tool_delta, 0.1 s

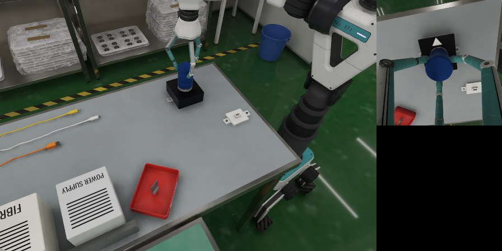R 22 596 744, 0 100 0, 98 0 -21, 50, tips 0 -31 198, 26 16 199, -28 17 199. Base. Camera 729, 4 78 63, 100 -5 0

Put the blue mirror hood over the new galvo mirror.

R500501501500500567485t500536488i452476478m548472479 B500500500
